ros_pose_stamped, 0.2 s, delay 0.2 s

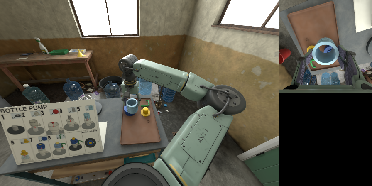R 640 0 170, -1 0 -100, 25 97 -1, 71. Base. Camera 241 -8 584, 76 -7 -65, -10 -100 0
pose: {position: {x: 0.6396, y: -0.0004, z: 0.1703}, orientation: {x: -0.126, y: -0.992, z: 0.003, w: 0.003}}
gripper: {position: 0.0706}
base: {forward: 0.0000, left: 0.0000, turn_left: 0.000}

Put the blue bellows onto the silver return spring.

pose: {position: {x: 0.7046, y: 0.0806, z: 0.1840}, orientation: {x: -0.126, y: -0.992, z: 0.001, w: 0.000}}
gripper: {position: 0.0679}
base: {forward: 0.0000, left: -0.0001, turn_left: 0.000}
